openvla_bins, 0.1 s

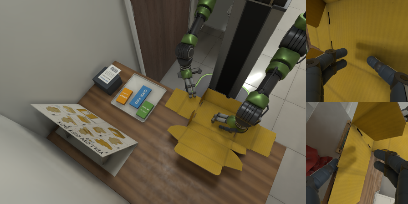R 204 -38 1082, 21 98 3, 1 3 -100, 60, tips 0 -39 145, 12 38 146, -12 38 146. L 321 106 983, -42 7 90, 70 66 27, 35, tips 0 27 146, 12 -26 146, -12 -26 146. Base. Camera 979, -9 -46 -88

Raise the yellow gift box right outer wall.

128 125 120 127 127 126 123 128 128 128 128 128 128 128 128 128 128 128 128 128 128 128 121 128 128 128 128 128 128 128 128 128 128 128 128
